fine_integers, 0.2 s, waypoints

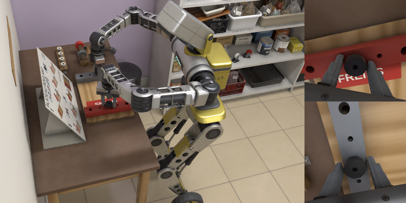R 458 -273 885, 0 0 -100, -13 99 0, 45. L 438 -15 885, 0 0 -100, 93 -36 0, 44. Base. Camera 628 1261 2169, -22 -68 -70, -97 23 8
45797,-27281,88528,-2055,31328,7,4461,43769,-1482,88526,25862,17790,-7,4374,0,0,0

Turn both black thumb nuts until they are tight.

45797,-27281,88528,-3692,31178,9,4461,43772,-1505,88508,24941,19077,-9,4374,18,-3,0
